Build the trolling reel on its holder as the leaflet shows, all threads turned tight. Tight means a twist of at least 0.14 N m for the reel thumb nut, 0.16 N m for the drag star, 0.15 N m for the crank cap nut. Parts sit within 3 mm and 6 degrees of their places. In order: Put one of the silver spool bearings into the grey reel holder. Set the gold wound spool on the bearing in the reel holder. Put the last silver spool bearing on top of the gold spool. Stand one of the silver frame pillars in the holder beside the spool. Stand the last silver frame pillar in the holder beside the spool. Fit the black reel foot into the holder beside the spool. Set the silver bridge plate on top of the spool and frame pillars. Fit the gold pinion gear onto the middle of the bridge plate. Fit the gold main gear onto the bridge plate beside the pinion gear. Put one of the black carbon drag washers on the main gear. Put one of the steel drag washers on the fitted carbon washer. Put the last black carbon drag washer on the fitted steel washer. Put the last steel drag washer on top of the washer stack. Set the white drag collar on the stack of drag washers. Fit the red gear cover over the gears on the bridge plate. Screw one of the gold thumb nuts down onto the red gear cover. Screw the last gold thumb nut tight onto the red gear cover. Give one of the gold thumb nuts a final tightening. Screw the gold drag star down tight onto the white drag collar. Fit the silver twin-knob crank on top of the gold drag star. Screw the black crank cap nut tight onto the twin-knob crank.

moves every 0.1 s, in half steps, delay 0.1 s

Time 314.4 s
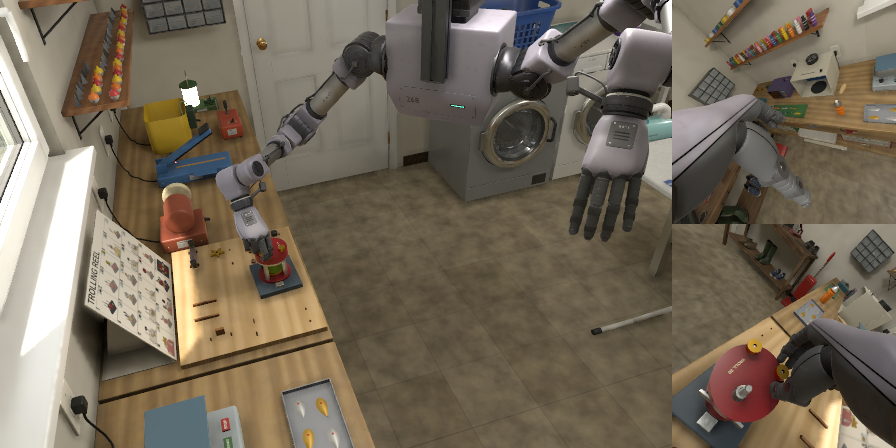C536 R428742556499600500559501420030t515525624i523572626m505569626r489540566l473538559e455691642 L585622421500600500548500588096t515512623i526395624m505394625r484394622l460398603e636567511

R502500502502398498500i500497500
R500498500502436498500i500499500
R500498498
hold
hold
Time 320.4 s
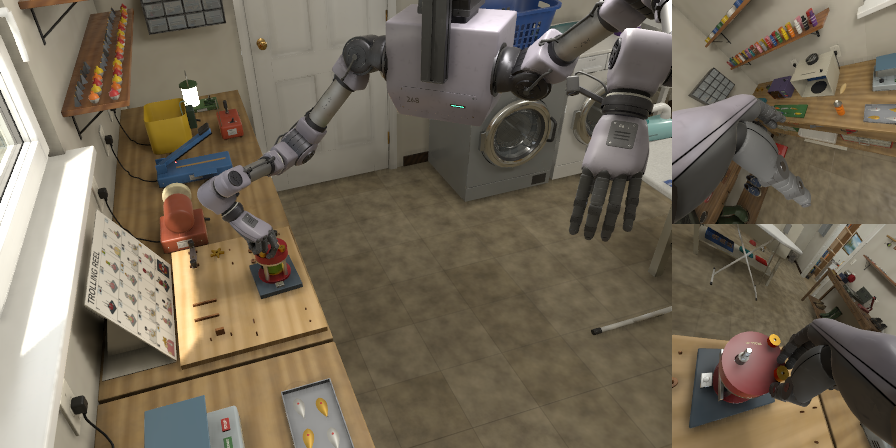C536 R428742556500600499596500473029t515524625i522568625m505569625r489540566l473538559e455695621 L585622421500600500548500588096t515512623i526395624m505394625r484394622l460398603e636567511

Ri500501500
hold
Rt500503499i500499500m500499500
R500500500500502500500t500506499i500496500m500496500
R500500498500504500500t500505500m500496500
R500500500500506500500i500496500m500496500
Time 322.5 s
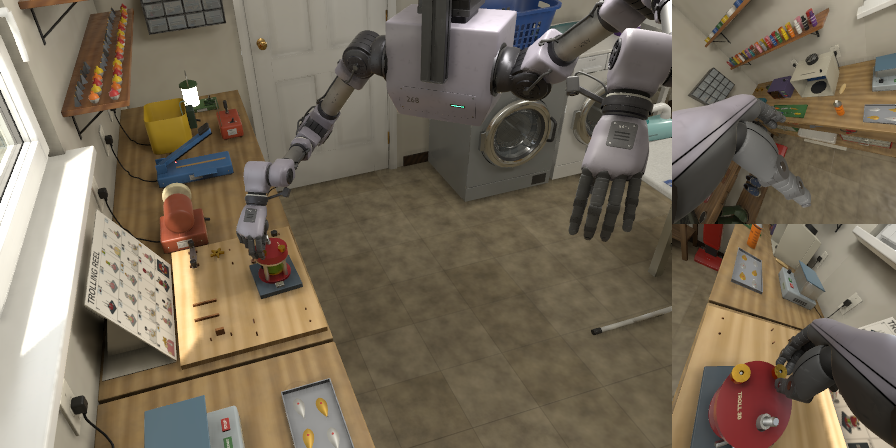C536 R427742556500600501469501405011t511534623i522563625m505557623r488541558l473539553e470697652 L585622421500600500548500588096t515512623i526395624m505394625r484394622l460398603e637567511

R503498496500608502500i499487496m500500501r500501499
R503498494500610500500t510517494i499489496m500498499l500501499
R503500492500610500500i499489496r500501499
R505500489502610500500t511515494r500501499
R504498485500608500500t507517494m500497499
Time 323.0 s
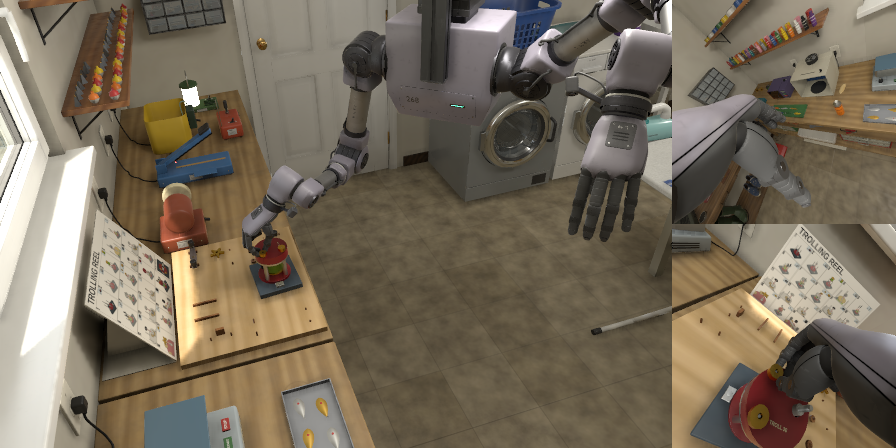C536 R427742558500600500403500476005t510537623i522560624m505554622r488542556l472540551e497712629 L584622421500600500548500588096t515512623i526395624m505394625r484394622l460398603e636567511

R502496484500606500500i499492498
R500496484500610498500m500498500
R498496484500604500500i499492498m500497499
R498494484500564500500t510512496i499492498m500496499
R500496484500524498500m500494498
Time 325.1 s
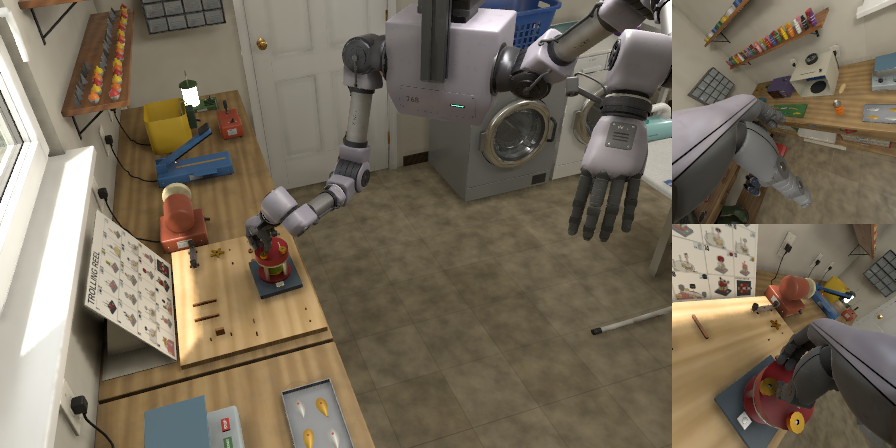C536 R427741559499600501433499574023t510529622i522567624m505566624r489540566l473537560e495710601 L585623421500600500548500588096t515512623i526395624m505394625r484394622l460398603e636567511

R504512479500472496500i500504501m500504502
R505514477498444496500m500504502
R508514479498414496500t514476502i500505501m500505502
R510514481498402496500i500505501
R507508491500402498500t504497500i500501500m500502501
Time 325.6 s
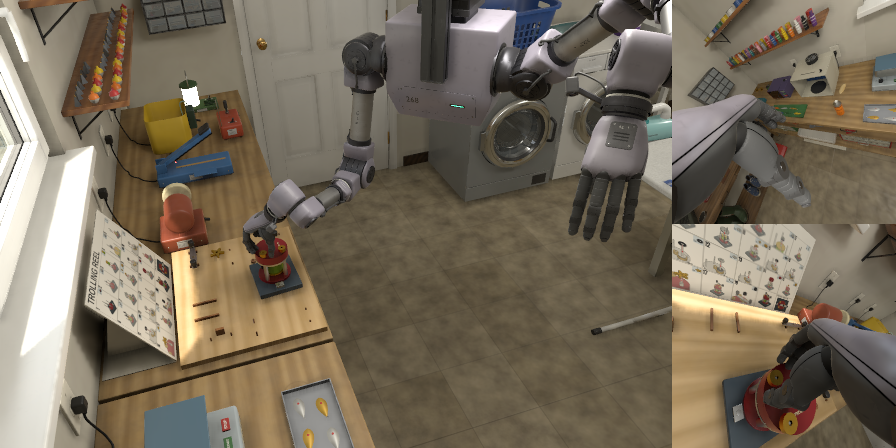C536 R427742556500600500405500531048t522507625i523570626m505570626r489540566l473537560e499712609 L585622421500600500548500588096t515512623i526395624m505394625r484394622l460398603e637567511

R500502502500398500500t493516500i500498500m500499500
R502502500500396500500t491519499m500498499
R504500500500396500500t494514499
R502500500500404498500
R502502502500438498500
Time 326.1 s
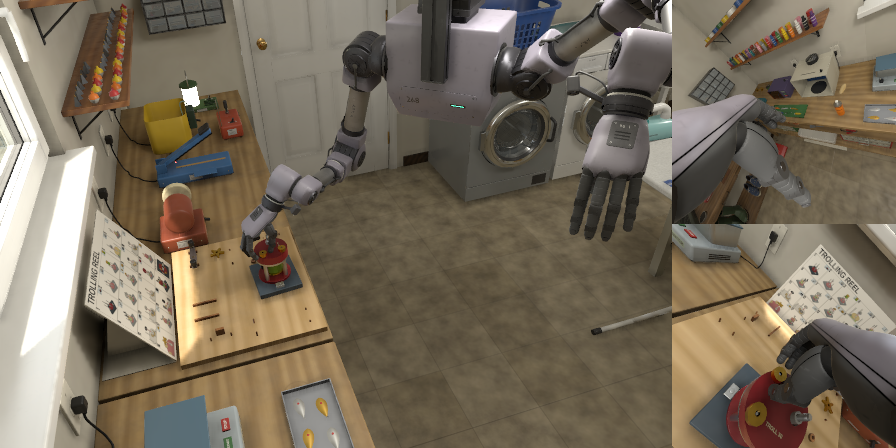C536 R427742556499600501419500442031t515523625i522569626m505569625r489540566l473537560e493710635 L585622421500600500548500588096t515512623i526395624m505394625r484394622l460398603e637567511

hold
R502504500
hold
hold
hold
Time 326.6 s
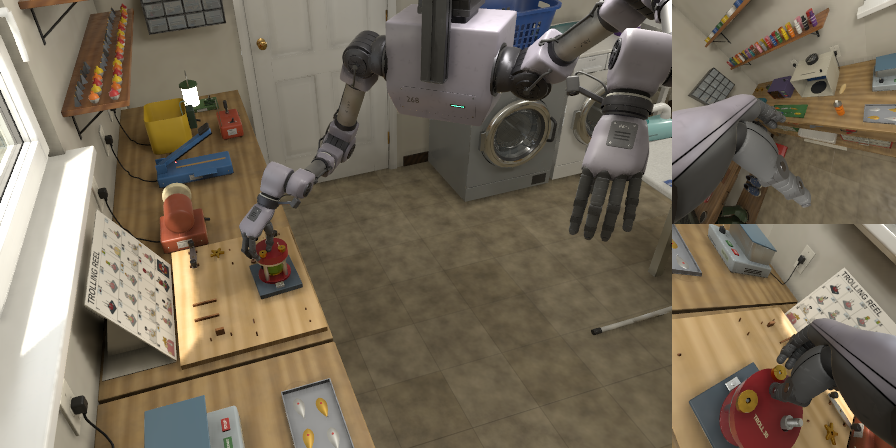C536 R427742556500600500430500428030t515524625i522569626m505569625r489540566l473537560e485707643 L585622421500600500548500588096t515512623i526395624m505394625r484394622l460398603e637567511

hold
hold
Rt500501500
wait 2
R502500498t500504500i500495500m500497500
R503502496t500506500i499494500m500495500
Ri499494500m500495500
Rt500505500i499494500m500495500
Rt500506500i499494500m500495500
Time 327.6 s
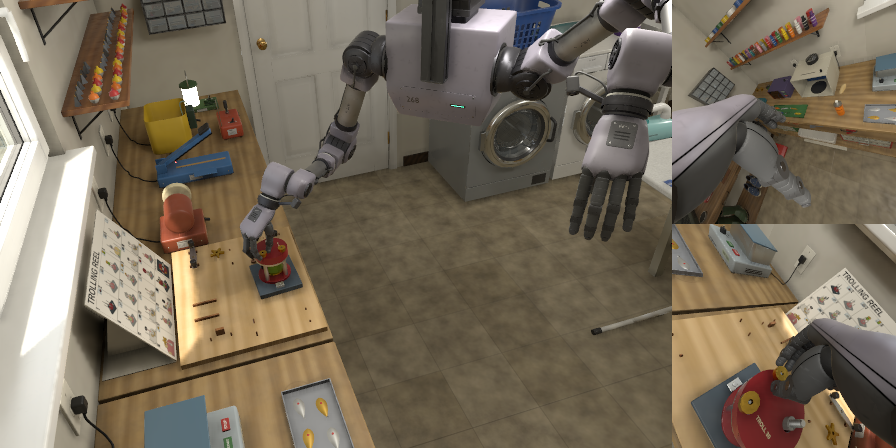C536 R428742555500600501430500428021t515528625i522563626m505565625r489540566l473537560e486707642 L585622421500600500548500588096t515512623i526395624m505394625r484394622l460398603e636567511

R500502498t500502499i500498499m500495500
Rm500495500
R500502500t502513497i499492498m500496499
R500502502500506500500t504534487i498482494m500488493r500500498l500500498
R500502502500542500500t506542480i498478491m500483490r500500497
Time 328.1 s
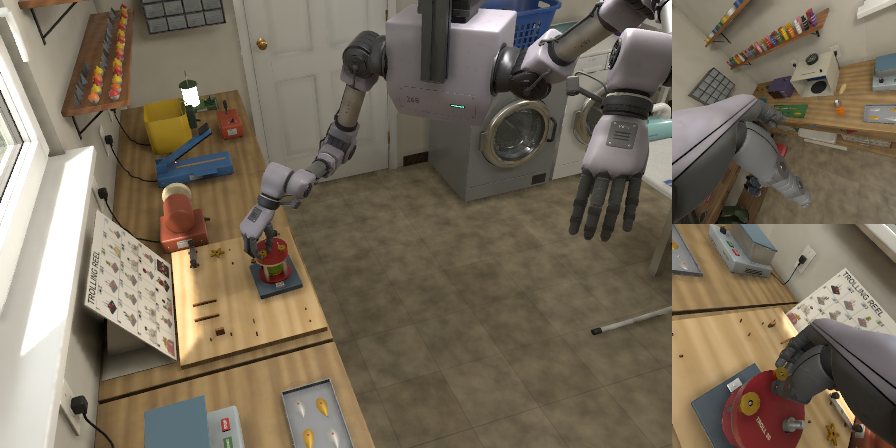C536 R428742555500600501430500428016t514529625i522560626m505559626r489540566l473537560e486707642 L585622421500600500548500588096t515512623i526395624m505394625r484394622l460398603e636567511

R498504502500574500500t507545476i498475488m500481488r500500497l500500497
R498502500500558500500t510548472i498473486m500479487r500500497
R498502502t514551468i498471485m500476486r500500497l500500498
Rt516548471i498473487m500478487r500500497l500500498
Rt516549470r500501497l500500498
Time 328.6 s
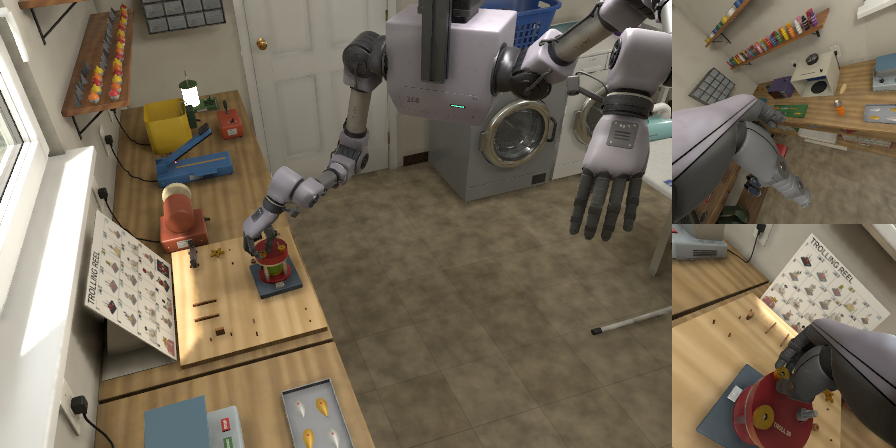C536 R428742555501600500409500459011t508532624i521558625m505559624r489540561l473537556e495711632 L585622421500600500548500588096t515512623i526395624m505394625r484394622l460398603e637567511

R498502502502504502500t517550468i498472486m500477486r500501497l500500498
R498502502502526502500i498471485l500501498
R498502502500544500500r500501498l500501498
R498502502500534500500
Rt518550467r500501499l500501499
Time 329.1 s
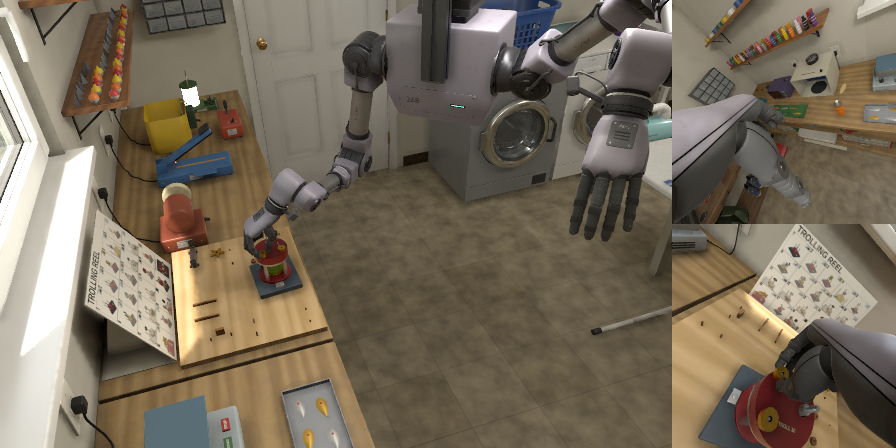C536 R428742555500600500403500475011t508533624i521559626m505558624r488541557l473538553e498712627 L585622421500600500548500588096t515512623i526395624m505394625r484394622l460398603e636567511

hold
hold
Rt511529489i499484494m500488494
Rt499500500i500499500m500499500
Rt500499500i500501500m500501500
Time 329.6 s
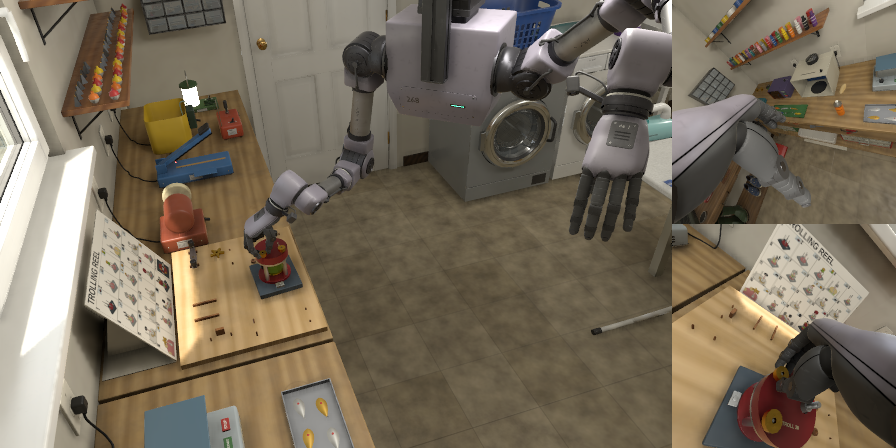C536 R428742555500600500402500480012t508532624i521559626m505558624r488542556l472539552e499712625 L585622421500600500548500588096t515512623i526395624m505394625r484394622l460398603e637567511

R500502502
Rt500501499i500501499m500501499
Rt500500499m500501500
Rt500496500i500504500m500505500r500500501l500499501
Rt504493501i501508500m500508501r500498505l500499504
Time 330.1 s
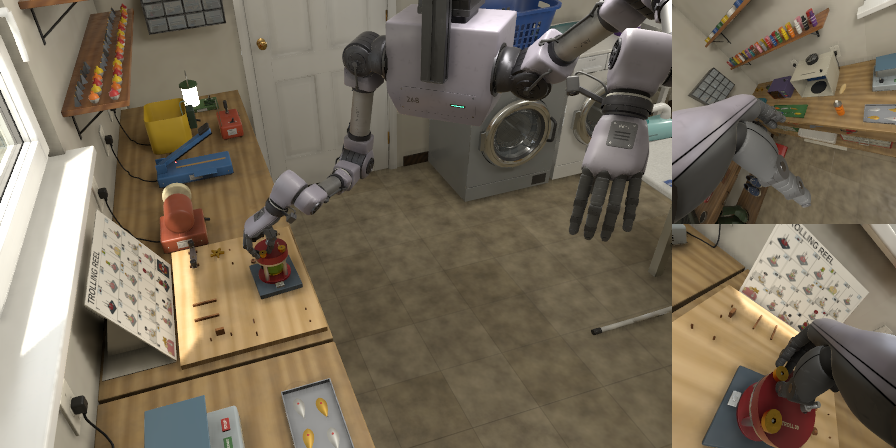C536 R428743555500600500402500481017t508530623i522562625m505561624r488542556l473539552e499712625 L585622421500600500548500588096t515512623i526395624m505394625r484394622l460398603e636567511

Rt507492501i501508500m500508501r500498506l500499505
Rt508493501i500504500r500498506l500499505
Rt507496500m500501500r500500505
Rt505498500l500500502
R500500498500498500500r500500502
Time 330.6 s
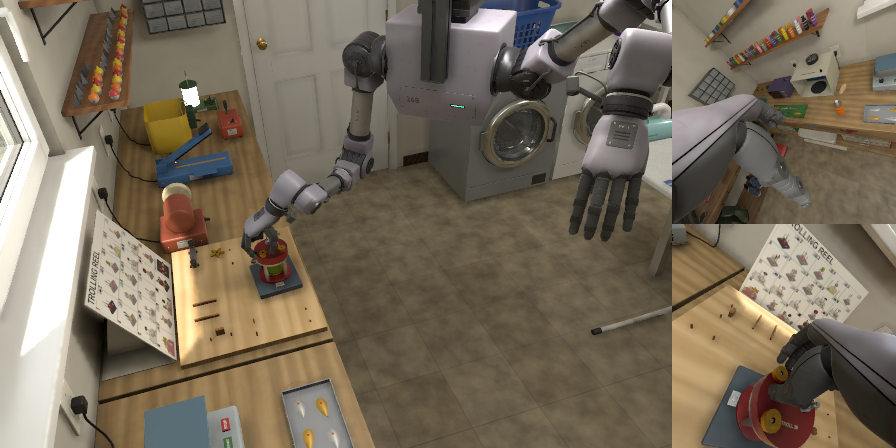C536 R428742556500600500402500481032t517522624i522569626m505569625r489540564l473537558e499712625 L585622421500600500548500588096t515512623i526395624m505394625r484394622l460398603e636567511

R502498496500494500500t499508499i500496499m500497499
R502498496500488500500t499520495i499490497m500491497r500500498l500500498
R500500500500480500500t500531490i499485496m500486495r500500497
R500500500500466500500t498495502i500504501m500504502r500500501l500500501
R498496500500452500500t498490503i501509502m500508503
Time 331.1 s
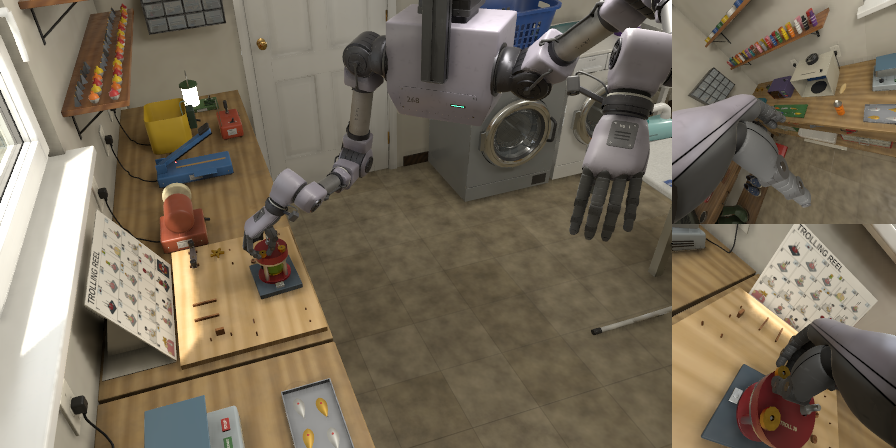C536 R428743555500600501405501469014t517533622i522561624m505562623r489540563l473538557e498712627 L585622421500600500548500588096t515512623i526395624m505394625r484394622l460398603e637567511

R498498500500442500500t497490503i501509502m500508503
R498500502498438500500t499495501i500503501m500503501
R500500500498454500500t500500499m500500499
R500502502500476500500m500499499
R500502500
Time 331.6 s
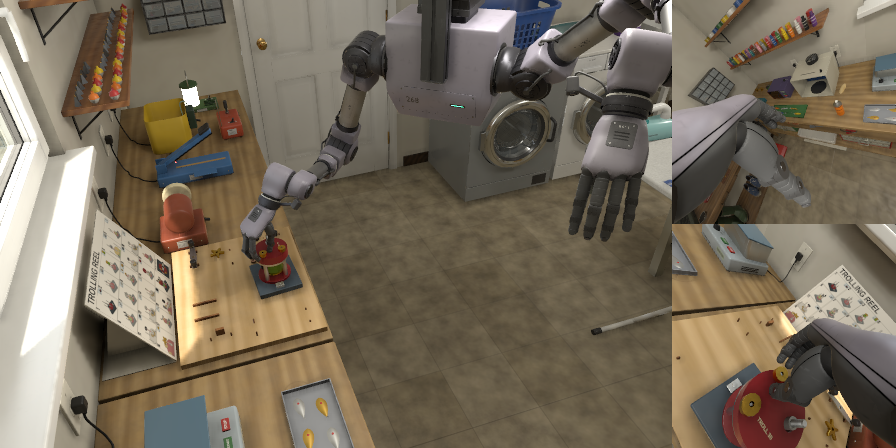C536 R428742555500600501429500430031t515524625i522570626m505570625r489540566l473538559e487708641 L585622421500600500548500588096t515512623i526395624m505394625r484394622l460398603e636567511

hold
Rt500501500
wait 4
Rt500501500
hold
hold
Rt500503500i499494499m500497500
Rt500504500i499493499m500495500
Rt500504500i499494500m500495500
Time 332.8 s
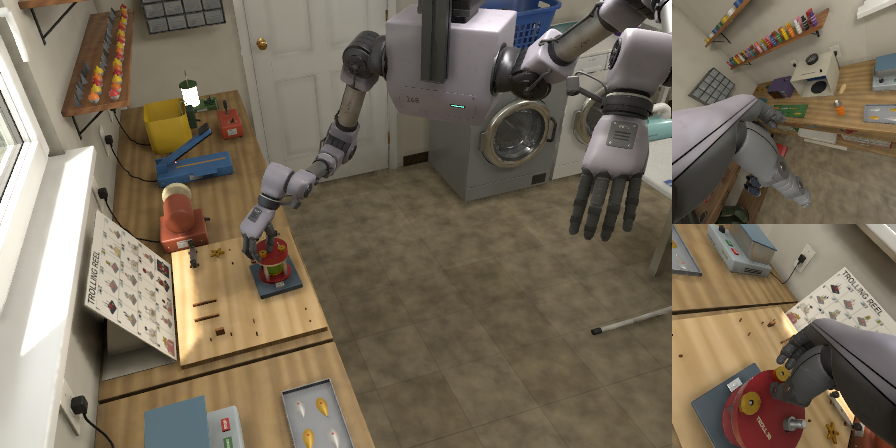C536 R428742555500600501430500429026t515525624i522566625m505568625r489540566l473538559e486707642 L585622421500600500548500588096t515512623i526395624m505394625r484394622l460398603e636567511

Rt500504500i500496500m500495500
Rt500504500i500495500m500495500
Rt500504500i499495500m500495500
Rt501500500i500499500m500495500
Rm500497500
Rt502521493i499488496m500492496r500500499l500500499
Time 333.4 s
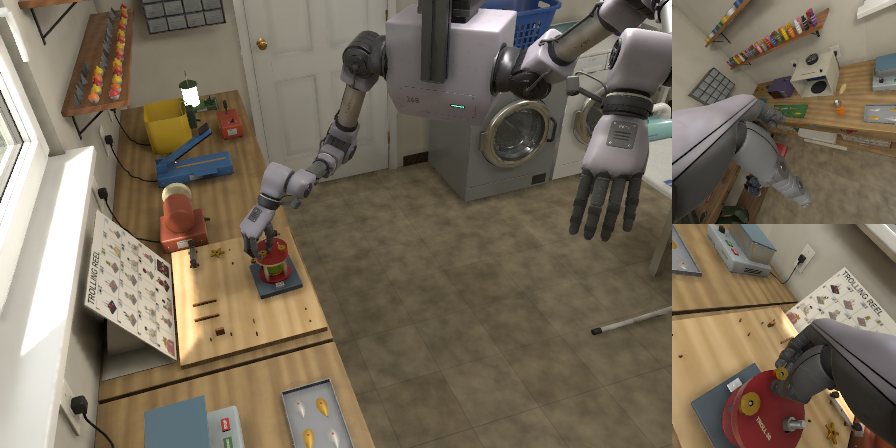C536 R428742555500600501430500429017t515528625i522561626m505559626r489540566l473538559e486707642 L585622421500600500548500588096t515512623i526395624m505394625r484394622l460398603e636567511

Rt504540482i498478491m500483490r500500497l500500497
Rt505543478i498477490m500480488
Rt505537482i498479491m500484491r500500497l500500498
Rr500500497l500500498
Rr500500497l500500498
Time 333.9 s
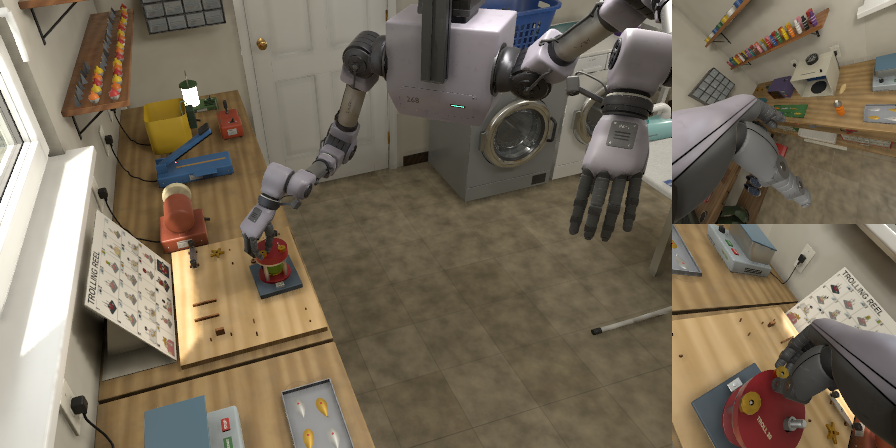C536 R428742555500600501430500429012t515531624i522559626m505558625r489540562l473538556e486707642 L585622421500600500548500588096t515512623i526395624m505394625r484394622l460398603e637567511

Rr500500497l500500498
hold
Rr500501497l500501498
R498500500500518500500
R498502500500552500500
R498502500500556500500t506541478i498477489m500481489r500501499l500501499
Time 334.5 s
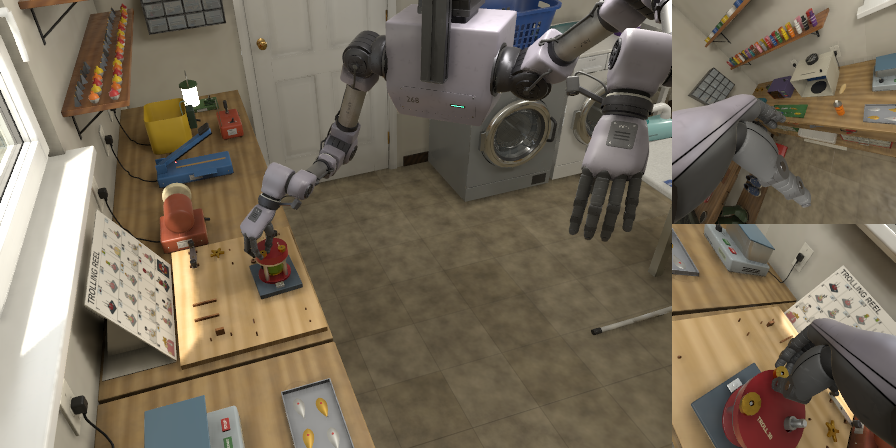C536 R428742555500600500426500433012t514531624i521559626m505558625r488541557l473538553e488708640 L585622421500600500548500588096t515512623i526395624m505394625r484394622l460398603e637567511

R498502502500530500500t509545474i498475488m500478487
Rt513549470i498474487m500475485r500502499l500501499
Rl500501499
hold
R498502504502514500500
